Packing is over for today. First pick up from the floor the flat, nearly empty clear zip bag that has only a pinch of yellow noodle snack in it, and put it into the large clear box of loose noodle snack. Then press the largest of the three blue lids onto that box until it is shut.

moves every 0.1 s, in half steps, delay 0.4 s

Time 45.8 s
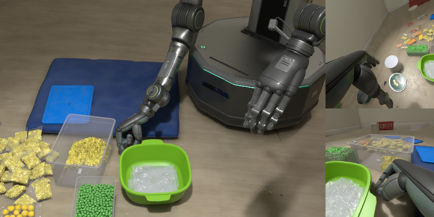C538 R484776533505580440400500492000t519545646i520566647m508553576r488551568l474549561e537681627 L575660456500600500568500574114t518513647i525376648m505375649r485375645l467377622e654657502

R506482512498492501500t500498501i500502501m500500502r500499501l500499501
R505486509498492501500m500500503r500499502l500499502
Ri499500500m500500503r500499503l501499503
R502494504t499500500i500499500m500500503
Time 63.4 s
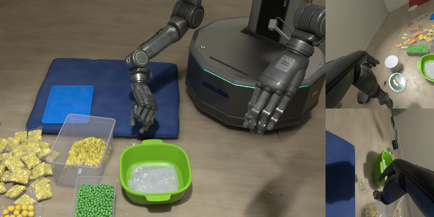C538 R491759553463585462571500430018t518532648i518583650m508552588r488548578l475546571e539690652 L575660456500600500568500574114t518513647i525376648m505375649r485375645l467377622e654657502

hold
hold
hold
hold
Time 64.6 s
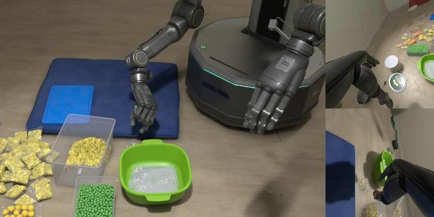C538 R491759553463585462571500430018t518532648i518583650m508552588r488548578l475546571e539690652 L575660456500600500568500574114t518513647i525376648m505375649r485375645l467377622e654657502

hold
hold
hold
hold
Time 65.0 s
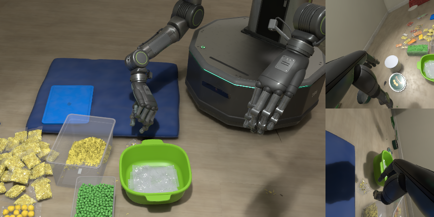C538 R491759553463585462571500430018t518532648i518583650m508552588r488548578l475546571e539690652 L575660456500600500568500574114t518513647i525376648m505375649r485375645l467377622e654657502

hold
hold
hold
hold
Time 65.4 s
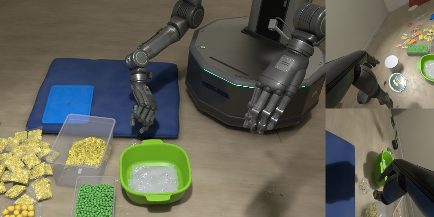C538 R491759553463585462571500430018t518532648i518583650m508552588r488548578l475546571e539690652 L575660456500600500568500574114t518513647i525376648m505375649r485375645l467377622e654657502

hold
hold
hold
hold
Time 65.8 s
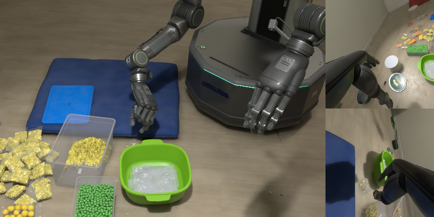C538 R491759553463585462571500430018t518532648i518583650m508552588r488548578l475546571e539690652 L575660456500600500568500574114t518513647i525376648m505375649r485375645l467377622e654657502

hold
hold
hold
hold
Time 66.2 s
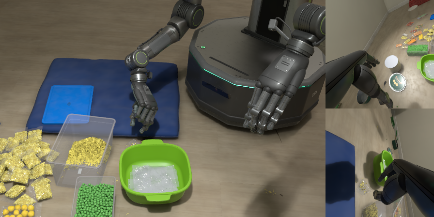C538 R491759553463585462571500430018t518532648i518583650m508552588r488548578l475546571e539690652 L575660456500600500568500574114t518513647i525376648m505375649r485375645l467377622e654657502

hold
hold
hold
R495506496
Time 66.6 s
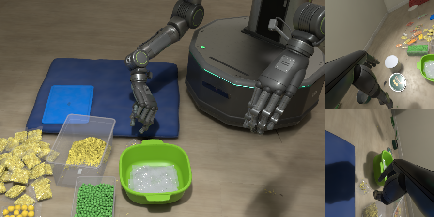C538 R491759553463585462571500430018t518532648i518583650m508552588r488548578l475546571e539690652 L575660456500600500568500574114t518513647i525376648m505375649r485375645l467377622e654657502

R491514491498498501500
R487526484497496499500
R484534481496496500500
R482538478495494498500
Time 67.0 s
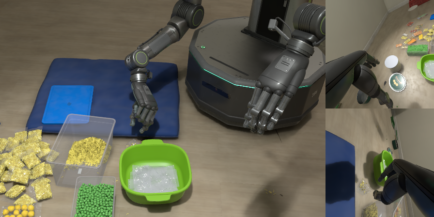C538 R491759553463585462571500430018t518532648i518583650m508552588r488548578l475546571e539690652 L575660456500600500568500574114t518513647i525376648m505375649r485375645l467377622e654657502

R481540476493494499500
R481542476493494499500
R483542475496494500500
R483542475
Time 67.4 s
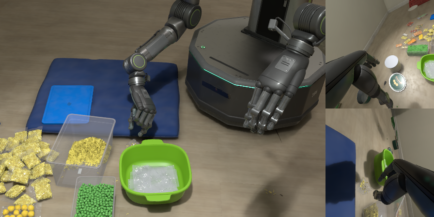C538 R490762551464585461572499431018t518532648i518583650m508552588r488548578l475546571e535689650 L575660456500600500568500574114t518513647i525376648m505375649r485375645l467377622e654657502

R484542474498496501500
R487540480
R491534487
R494526492
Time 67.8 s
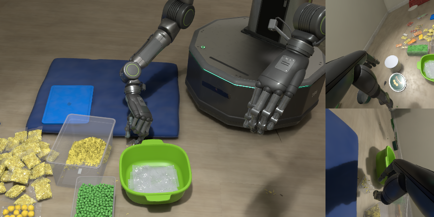C538 R487769546466583457575496434018t518532648i518583650m508552588r488548578l475546571e528685643 L575660456500600500568500574114t518513647i525376648m505375649r485375645l467377622e654657502

R498518496i499499499
R499510498
Ri499499499
Ri500499500
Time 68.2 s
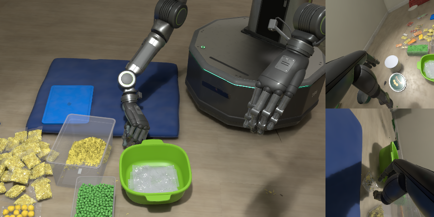C538 R485776543466583455576496435018t518532648i518583650m508552588r488548578l475546571e519680634 L575660456500600500568500574114t518513647i525376648m505375649r485375645l467377622e654657502

Rt500501500i500497500
Rt501506499i501493499m500500497r500500497l500501498
Rt501507499i501493498m500500496l501501497
Rm500500496r500500496
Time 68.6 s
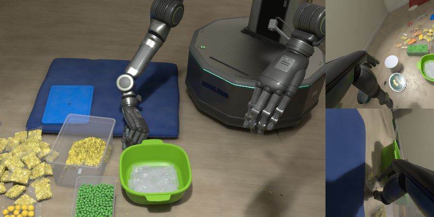C538 R484779542466583455576496435017t518532648i518581649m508552588r488548578l475546571e516676629 L575660456500600500568500574114t518513647i525376648m505375649r485375645l467377622e654657502

Rt500501500i500499500m500500496r500500497l501501497
Rt499498501i499501501m500500496r500500497l500500497
Rt499497501i499502501m500500498r500501498l500501498
Rt500499500i500501500
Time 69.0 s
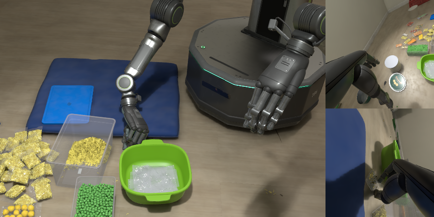C538 R484779542466583455576496435009t518536647i519575648m508552585r488548576l475547569e516676629 L575660456500600500568500574114t518513647i525376648m505375649r485375645l467377622e654657502

Rt500496501i500505501m499500508r500500506l500499506
Rt500501501i500501501
Rt500504501i500497501
Rt500506500i500495500
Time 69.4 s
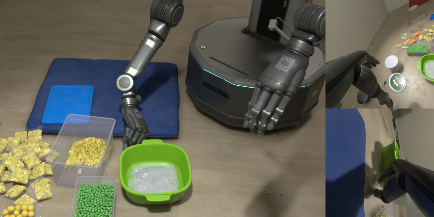C538 R484779542466583455576496435009t518536648i518575648m508552581r488548573l475547565e516676629 L575660456500600500568500574114t518513647i525376648m505375649r485375645l467377622e654657502

Rt500507500i500494500
Rt500506500i500494500
Rt500505500i501494500
Rt500506500i501493500
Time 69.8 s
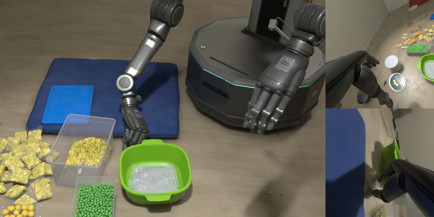C538 R484779542466583455576496435010t518536649i519577650m507552588r488548578l474546571e516676629 L575660456500600500568500574114t518513647i525376648m505375649r485375645l467377622e654657502

Rt500506500i501494500
Rt500506499i501493499
Rt500507499i501493498
Rt500508499i501493498
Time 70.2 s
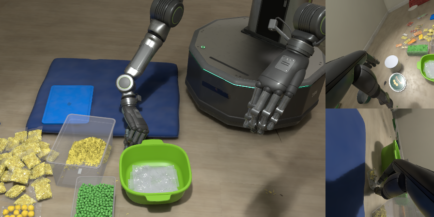C538 R484779542466583455576496435000t518544649i519569650m507552589r488548578l474546571e516676629 L575660456500600500568500574114t518513647i525376648m505375649r485375645l467377622e654657502

Rt501506498m500500499l501500499
Rt501511496i501489497m500500496r500500497l501501497
Rt501512496i501487496
Rm501500496r500500496l501500497
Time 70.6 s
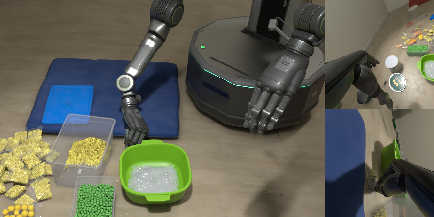C538 R484779542466583455576496435000t518547649i520565650m507552589r488548578l474546571e516676629 L575660456500600500568500574114t518513647i525376648m505375649r485375645l467377622e654657502

Ri502488496m501500496r500500497l501500497
Rm500500496r500500497
Rt503512496m500500496r500500497l500500497
Rm500500496r500501497l500500497
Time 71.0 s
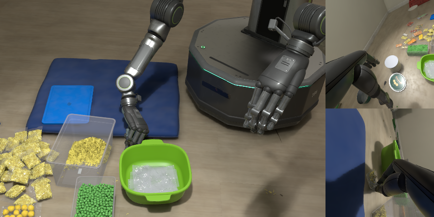C538 R484779542466583455576496435000t517547649i519565650m507552585r488548576l475547569e516676629 L575660456500600500568500574114t518513647i525376648m505375649r485375645l467377622e654657502

Rm500500496r500501497
Rm500500497r499501497l500501497
Rm500501497r499501497
hold
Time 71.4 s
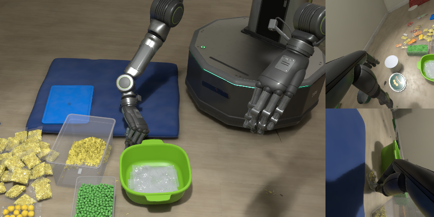C538 R484779542466583455576496435000t516548649i519565650m508552580r489548572l475547565e516676629 L575660456500600500568500574114t518513647i525376648m505375649r485375645l467377622e654657502

Rr500501498l500501499
Rr500502499
Rr500502499l500501499
Rl500501500
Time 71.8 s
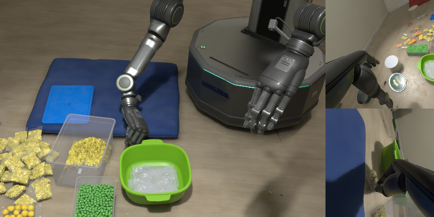C538 R484779542466583455576496435000t515548649i519564650m508552576r488549568l474548562e516676629 L575660456500600500568500574114t518513647i525376648m505375649r485375645l467377622e654657502

hold
hold
hold
hold
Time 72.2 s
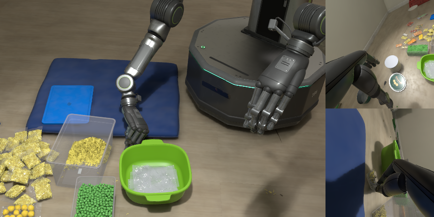C538 R484779542466583455576496435000t515548649i519564650m508553575r488551567l474549560e516676629 L575660456500600500568500574114t518513647i525376648m505375649r485375645l467377622e654657502

hold
hold
R501492502
R502486504
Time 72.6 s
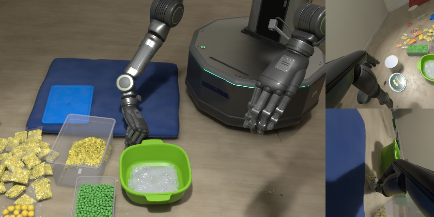C538 R484779542466583455576496435000t515548649i519564650m508553575r488551567l474550561e516676629 L575660456500600500568500574114t518513647i525376648m505375649r485375645l467377622e654657502

R505480504
R505472506
R510464511
R510456515
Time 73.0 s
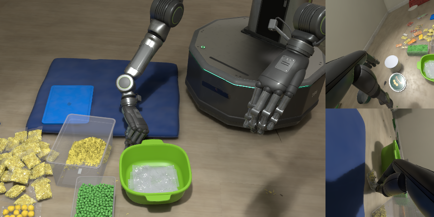C538 R484779542466583455576496435000t515548649i519564650m508553575r488552567l474550561e516676629 L575660456500600500568500574114t518513647i525376648m505375649r485375645l467377622e654657502

R514452518
R513450520
R514450522
R514452522
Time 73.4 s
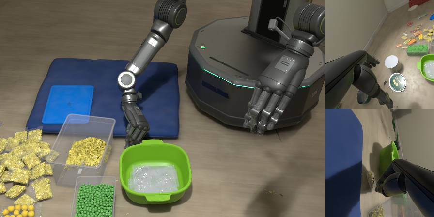C538 R485775543466583456576496435000t515548649i519564650m508553575r488552567l474550561e520680635 L575660456500600500568500574114t518513647i525376648m505375649r485375645l467377622e654657502

R513458520
R511464517
R508472512
R506478508
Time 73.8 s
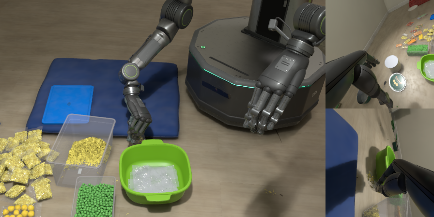C538 R487769545466583456576496435000t515547649i519564650m508553575r488552567l474550561e528685644 L575660456500600500568500574114t518513647i525376648m505375649r485375645l467377622e654657502

hold
hold
hold
hold
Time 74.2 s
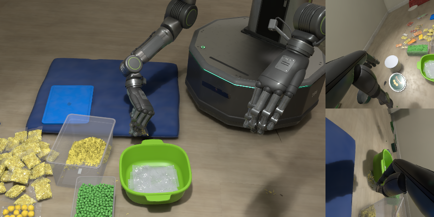C538 R489762549466583456576496435000t514548649i519564650m508553575r488552567l474550561e532688649 L575660456500600500568500574114t518513647i525376648m505375649r485375645l467377622e654657502

hold
hold
hold
hold
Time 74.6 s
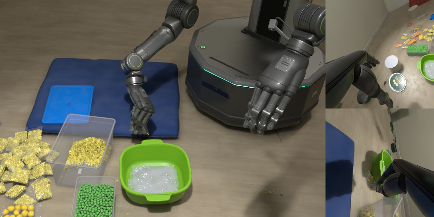C538 R489760549466583455576496435000t514548649i519564650m508553575r488552567l474550561e533688650 L575660456500600500568500574114t518513647i525376648m505375649r485375645l467377622e654657502

hold
hold
hold
hold
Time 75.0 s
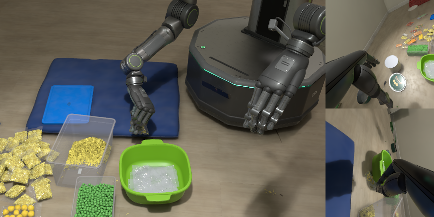C538 R489760549466583455576496435000t514548649i519564650m508553575r488552567l474550561e533688650 L575660456500600500568500574114t518513647i525376648m505375649r485375645l467377622e654657502

hold
hold
hold
hold
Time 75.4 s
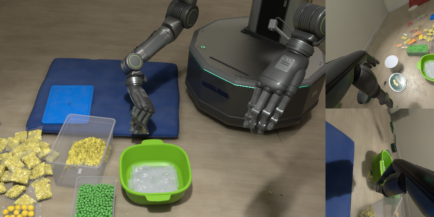C538 R489760549466583455576496435000t514548649i519564650m508553575r488552567l474550561e533688650 L575660456500600500568500574114t518513647i525376648m505375649r485375645l467377622e654657502

hold
hold
hold
hold
